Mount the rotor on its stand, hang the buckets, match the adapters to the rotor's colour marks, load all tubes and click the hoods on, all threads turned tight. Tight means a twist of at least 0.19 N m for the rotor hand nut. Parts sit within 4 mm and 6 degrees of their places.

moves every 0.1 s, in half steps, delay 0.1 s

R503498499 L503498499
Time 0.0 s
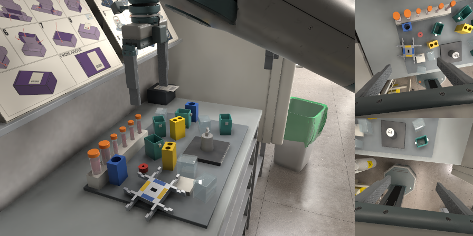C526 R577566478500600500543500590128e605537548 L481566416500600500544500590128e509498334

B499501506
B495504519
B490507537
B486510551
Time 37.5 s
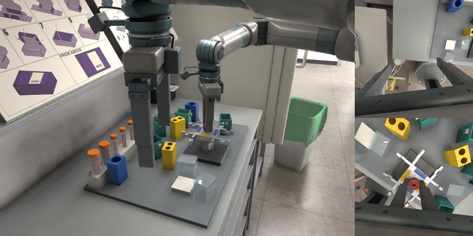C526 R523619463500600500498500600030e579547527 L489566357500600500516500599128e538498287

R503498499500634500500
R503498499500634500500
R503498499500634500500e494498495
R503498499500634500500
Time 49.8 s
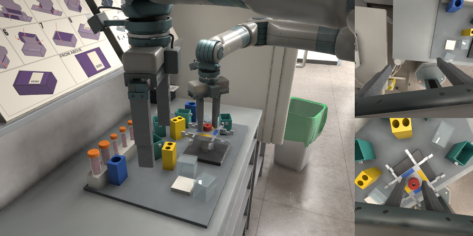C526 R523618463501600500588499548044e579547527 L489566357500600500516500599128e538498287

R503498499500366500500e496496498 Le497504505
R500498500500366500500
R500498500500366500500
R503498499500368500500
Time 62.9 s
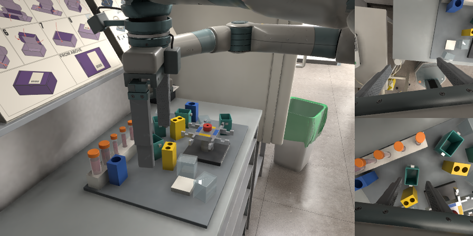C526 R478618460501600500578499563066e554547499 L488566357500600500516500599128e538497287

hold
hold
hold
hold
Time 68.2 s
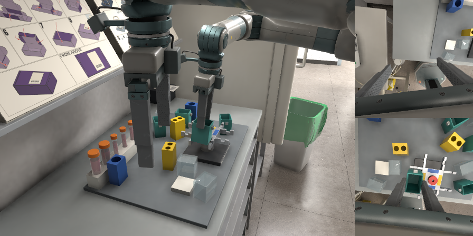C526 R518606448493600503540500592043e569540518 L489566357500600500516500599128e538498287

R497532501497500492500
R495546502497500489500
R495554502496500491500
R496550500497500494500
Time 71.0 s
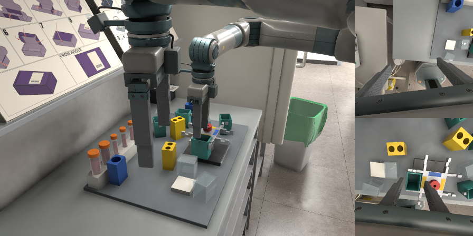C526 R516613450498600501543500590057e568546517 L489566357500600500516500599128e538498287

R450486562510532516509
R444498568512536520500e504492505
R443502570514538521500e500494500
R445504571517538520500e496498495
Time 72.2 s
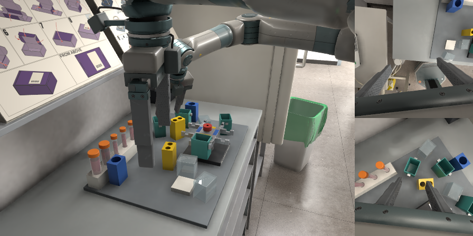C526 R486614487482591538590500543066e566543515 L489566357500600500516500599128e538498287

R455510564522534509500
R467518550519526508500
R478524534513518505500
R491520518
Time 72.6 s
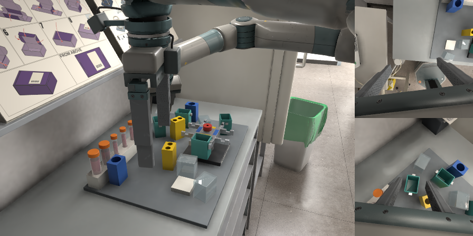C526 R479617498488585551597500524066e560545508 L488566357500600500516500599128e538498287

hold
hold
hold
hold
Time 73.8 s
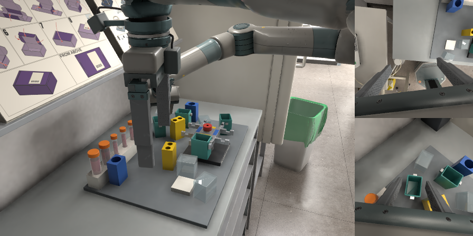C526 R478626499488584553598500522066e559551506 L489566357500600500516500599128e538498287

hold
R503498499
hold
hold
hold
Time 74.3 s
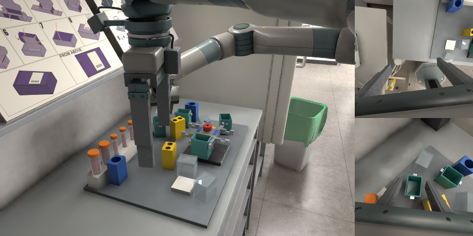C526 R478626499488584553598500522053e559551506 L489566357500600500516500599128e538498287

R503496499500500500486
hold
hold
hold
R502498501500500500492
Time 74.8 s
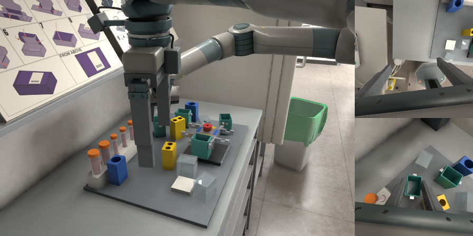C526 R478626499488584553598500522043e559551506 L489566357500600500516500599128e538498287

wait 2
R503498499
hold
R503484499
R505462498500502500500
R506430497499504502500
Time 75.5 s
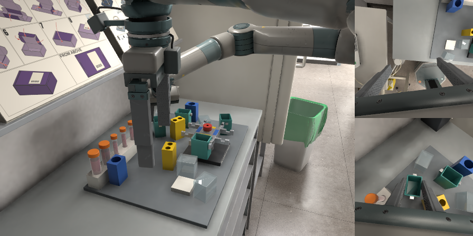C526 R478625499488584553598500522043e559550505 L488566357500600500516500599128e538498287

R514402491499506502500
R519392485500510500500
R527400478498514499500
R538424470498520499500
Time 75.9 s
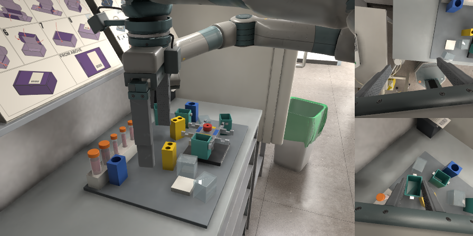C526 R480609498490584553598501517043e559543507 L489566357500600500516500599128e538498287

R554452458496528498500e492468485
R566474447496536500500e489460478
R572484441496540500500e487450473
R575486438496542500500e488446471
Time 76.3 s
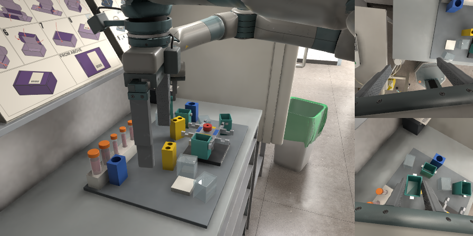C526 R489601490499585552600501500043e559536505 L488566357500600500516500599128e538498287

R578488437494542499500e492446473
R575490438494542499500e495448475
R573494439493540501500e494446472
R561502448495536502500e496450473
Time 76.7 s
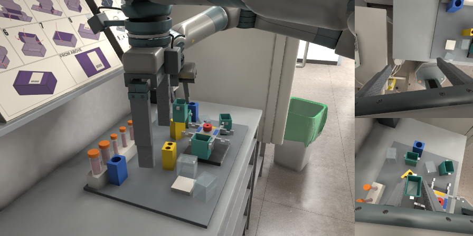C526 R502599479512587548597500475043e558525502 L489566357500600500516500599128e538498287

R547516462497526501500e494468477
R531520476498516499500
R516514490498508499500
R506504497
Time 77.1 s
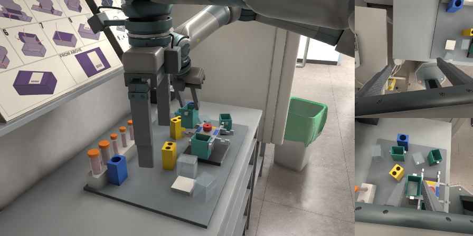C526 R509602472519588544592500461043e558519498 L489566357500600500516500599128e538498287

hold
hold
hold
R503504499
R502512501
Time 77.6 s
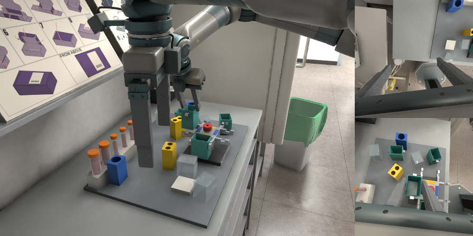C526 R510602472519588543592500460043e558519498 L489566357500600500516500599128e538498287

R504512505
R505506507
R504506505
R503514499503500499500
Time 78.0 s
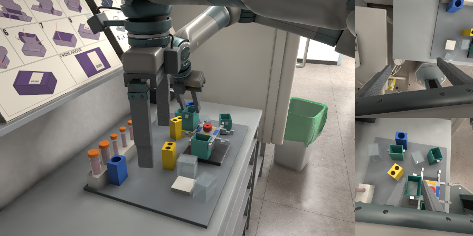C526 R510604473519588543592500460043e558520499 L488566357500600500516500599128e538498287

R499532493508500497500
R497546492511500497500
R496552491511500497500
R498550495508500497500
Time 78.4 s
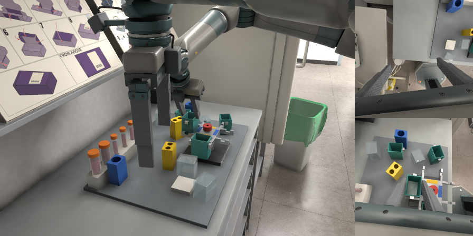C526 R509610472521586547592500460043e555523496 L489566357500600500516500599128e538498287

R501536498
R503522499
R505508498
R508502497
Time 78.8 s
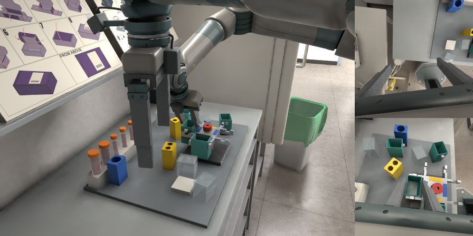C526 R509617471521584550592500460043e552528493 L489566357500600500516500599128e538498287

R511504497
R511504497498500499500
R505504498
R502506501
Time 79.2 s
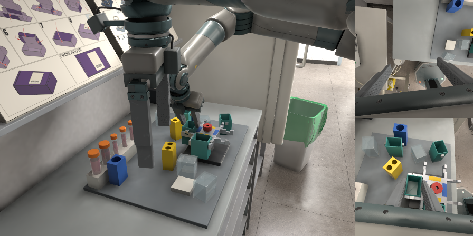C526 R509618471521584550592501460043e552528493 L488566357500600500516500599128e538498287

hold
hold
hold
hold
hold
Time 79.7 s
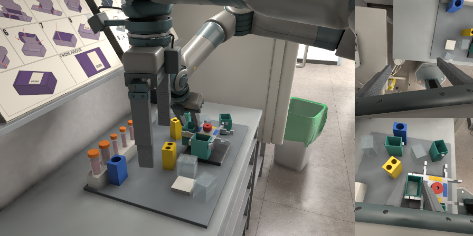C526 R509619471522584550592500460043e552529493 L489566357500600500516500599128e538498287

hold
hold
R502498501
hold
hold
R502498501500500500514
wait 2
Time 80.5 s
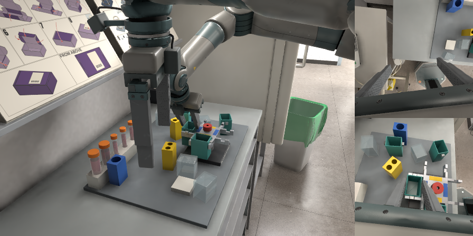C526 R509619471522584550592500460049e552529493 L489566357500600500516500599128e538498287

hold
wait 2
R504478502
R502456505497500501500
R501448521494498503500
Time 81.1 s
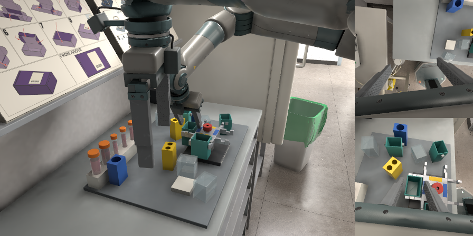C526 R509617471522584550592500460057e552529493 L488566357500600500516500599128e538498287

R497456541486496506500
R494480567477496509500
R490498587471494512523e564502594
R488512600466494514500e575512602
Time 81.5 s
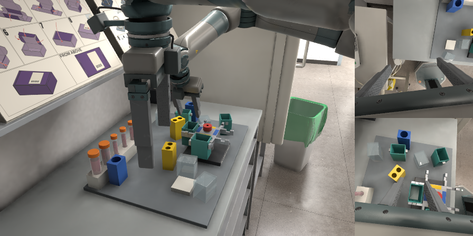C526 R508611479517589542593500462060e558525501 L489566357500600500516500599128e538498287

R486516605463492515500
R486516605463492515500
R488516604463492515500
R488516600466492514500
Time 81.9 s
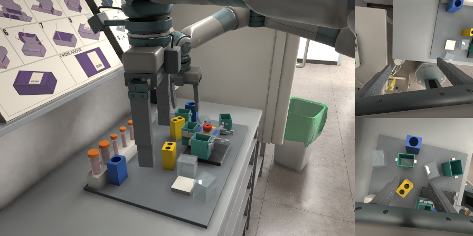C526 R505614498508598521594500466080e573527520 L489566357500600500516500599128e538498287

R488518591467494512500
R491524570475496509500
R495528545483498507500
R499522520494498503500
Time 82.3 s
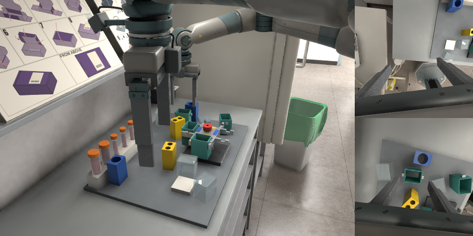C526 R503618513501600502595500470080e585534531 L489566357500600500516500599128e538498287

hold
R501500498
hold
hold
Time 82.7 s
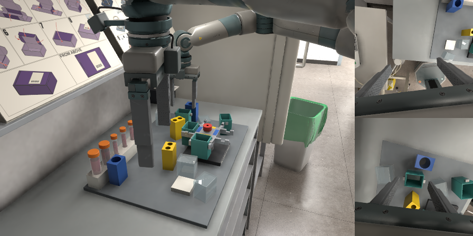C526 R503620515500600500596500470080e586537532 L489566357500600500516500599128e538498287

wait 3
R503496495
hold
R502496496
hold
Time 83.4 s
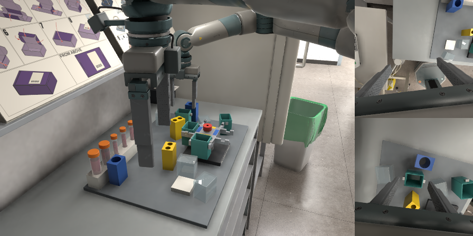C526 R503620515500600500596500470080e586536532 L489566357500600500516500599128e538498287

hold
R504512497
R504526497498500499500
R504536497
R501532498
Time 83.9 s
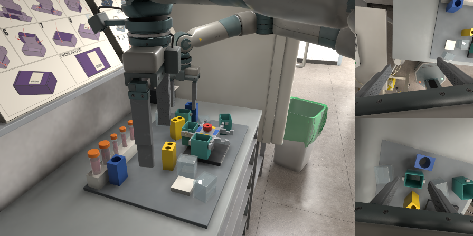C526 R503622515500600500596500470080e586538532 L489566357500600500516500599128e538498287

R501522498
hold
hold
R504496497500500500486
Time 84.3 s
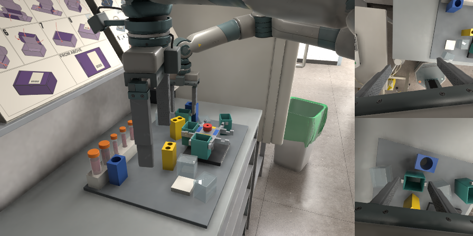C526 R503627515500600499596500470080e585540532 L489566357500600500516500599128e538498287

hold
hold
hold
R501498498502500501486
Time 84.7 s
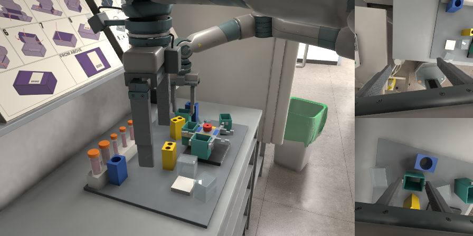C526 R503627515500600499596499470066e585540532 L489566357500600500516500599128e538498287

hold
hold
hold
R503498499500500500492
hold
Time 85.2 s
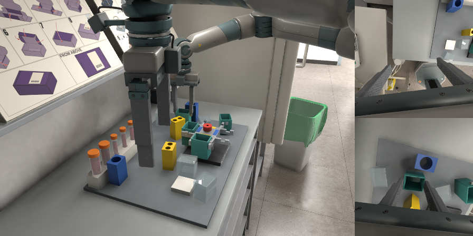C526 R503627515500600500596500470057e585540532 L489566357500600500516500599128e538498287

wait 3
R503498499
hold
hold
R504476497e497488496
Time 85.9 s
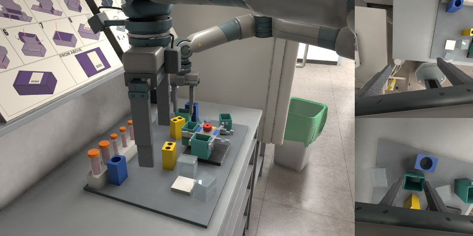C526 R503627515500600499596500470057e585540532 L489566357500600500516500599128e538498287

R507450495e501474498
R510418485e503462499
R520400474498502499500e511454501
R531402458499504497500
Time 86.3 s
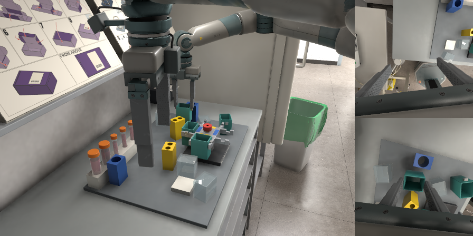C526 R504618514500600500596500470057e587536532 L489566357500600500516500599128e538498287

R544416442497506496500
R556436423498506495500
R563452414498508495500
R570464406497508494500
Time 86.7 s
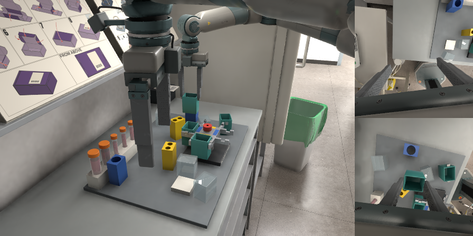C526 R512604503502600499594498467057e590528533 L489566357500600500516500599128e538498287

R571474404497508494500
R570482406497508494500
R564492412497508494500e492490494
R551508429497506494500e487492491
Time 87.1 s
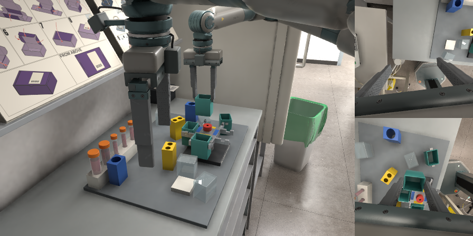C526 R524600487505600498592494462057e592525534 L489566357500600500516500599128e538498287

R535518451e486502493
R520518474499502497500
hold
hold
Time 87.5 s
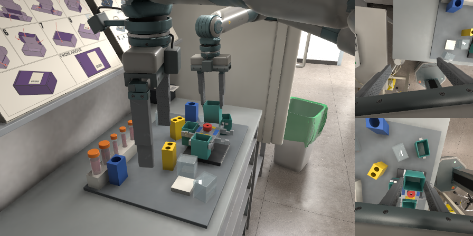C526 R529603479507600497591492460057e591525533 L489566357500600500516500599128e538498287

hold
hold
R502498496
R499500497
R499506497
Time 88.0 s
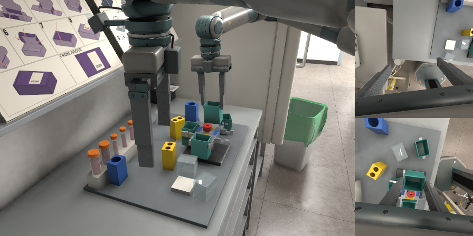C526 R529603478507600496591492460057e591525533 L489566357500600500516500599128e538498287

R501510498
R500508500
R497504501
R499506502502500501500
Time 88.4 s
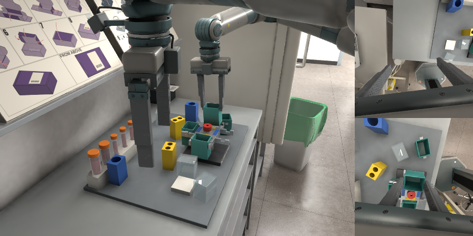C526 R529605479508600496591492460057e591526533 L489566357500600500516500599128e538498287

R504512497503500504500
R508530497503500508500
R511544497503500511500
R511554497504500509500
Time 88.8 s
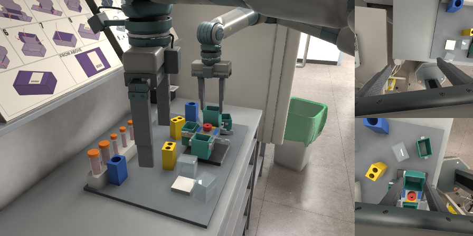C526 R529609479505600498592495460057e591527534 L489566357500600500516500599128e538498287

R510550498503502506500
R505538498502500505500
R503522499501500503500
R500508496
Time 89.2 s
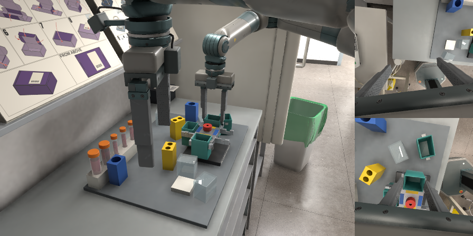C526 R530618478500600500592500460057e592532535 L489566357500600500516500599128e538498287

R499502493e487496491
R498502490
R500500491
R500502496
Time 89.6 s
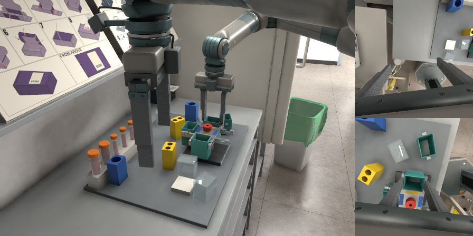C526 R530619478500600500592500460057e591532534 L489566357500600500516500599128e538498287

R503504499
R504504500
hold
R503498499
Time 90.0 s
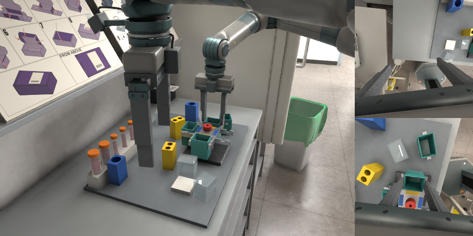C526 R530620478500600500592500460057e591532534 L489566357500600500516500599128e538498287

hold
hold
R503498499500500500514
hold
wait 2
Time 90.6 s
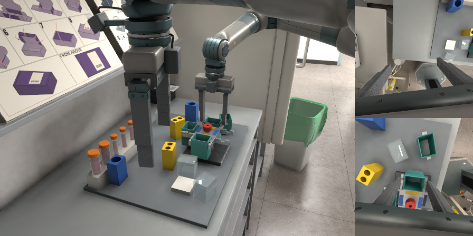C526 R530620478500600500592500460071e591532534 L489566357500600500516500599128e538498287

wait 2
R505476503502498501500
R511458513503494499500
R523458530508484497500
R536474548513476496495
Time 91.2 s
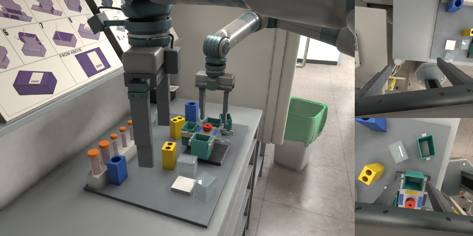C526 R530617479500600501592500461071e592531535 L488566357500600500516500599128e538498287

R548492564516468495500
R552500573519466494500e541496521
R554508573520464497500
R550514569520466497500
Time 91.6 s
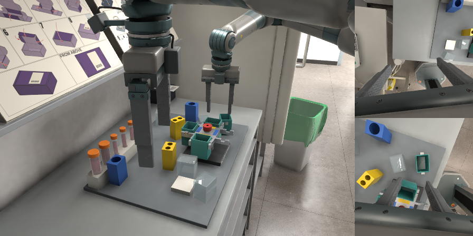C526 R538614489502600509597500478066e599530539 L489566357500600500516500599128e538498287

R537524553516472499500
R526530536512482499500
R514524516
R506510505503496499500
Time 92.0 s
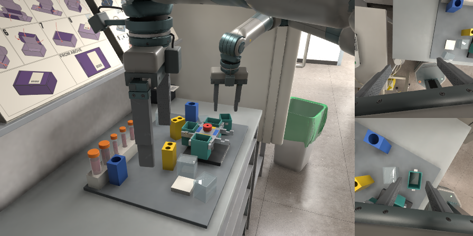C526 R545618500500598519600501496066e606532542 L489566357500600500516500599128e538498287

hold
hold
hold
R501512498
